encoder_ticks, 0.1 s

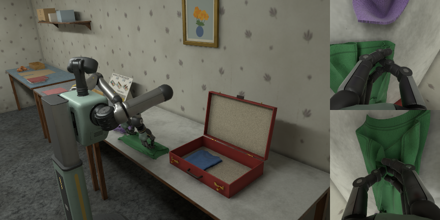R joints 106 18 -123 132 -68 -29 20, 436 -99 44, 41 0 -91, -91 0 -41, 0, tips 0 -7 143, 23 2 144, 0 10 147, -23 2 145. L joints 103 39 -125 133 -63 -40 -2, 474 184 41, 50 0 -87, 87 -1 50, 0, tips 0 -5 140, 23 6 144, 0 -16 152, -23 5 144. Torso joints 687. Base. Camera -527 -1461 949, 59 72 -36, 76 -65 -6
3256,2256,652,3552,1277,1721,2279,0,0,-7,143,23,2,144,0,10,147,-23,2,145,3224,2491,623,3565,1336,1591,2028,0,0,-5,140,23,6,144,0,-16,152,-23,5,144,687,0,0,2048

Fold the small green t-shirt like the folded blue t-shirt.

3257,2261,656,3549,1280,1737,2268,0,0,-2,140,23,4,144,0,3,144,-23,3,145,3227,2494,627,3562,1337,1609,2022,0,0,-4,141,23,3,145,0,3,144,-23,2,145,687,0,0,2048
